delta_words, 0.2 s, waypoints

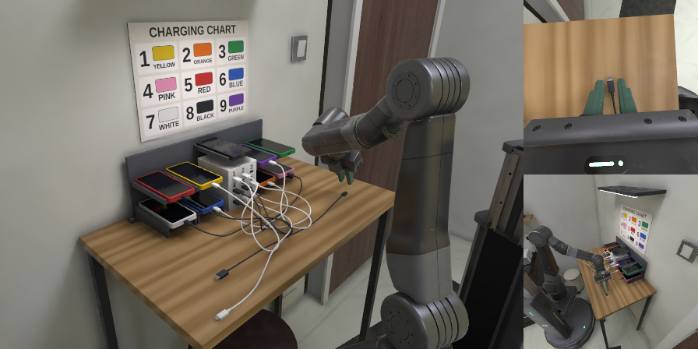R 265 477 1043, 33 86 38, 76 -1 -65, 19. Camera 1384, 1 41 91, 100 -2 0

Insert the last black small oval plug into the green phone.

R left 2 down 35 ccw 5
